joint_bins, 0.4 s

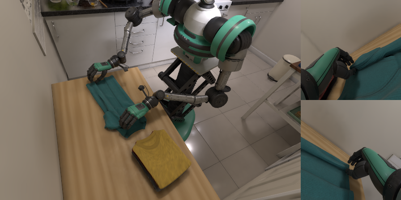R joints 50 55 -79 103 -30 -47 105, 590 -199 817, 61 4 -79, 79 1 61, 18, tips 15 30 124, 21 63 125, 4 63 125, -12 64 122, -27 66 110. L joints 8 17 -26 105 -42 -42 60, 574 154 817, 62 8 -78, -78 -9 -62, 18, tips 15 -30 124, 21 -63 125, 4 -63 126, -12 -64 122, -27 -66 109. Torso joints 249. Base. Camera 749 517 1485, -43 -49 -76, -82 56 11

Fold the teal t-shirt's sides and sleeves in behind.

128 130 129 131 130 127 126 73 128 125 128 128 131 128 128 132 128 128 131 128 128 130 128 127 129 128 131 130 126 126 74 128 131 128 128 126 128 128 125 128 128 124 128 128 126 128 128 128 128 128
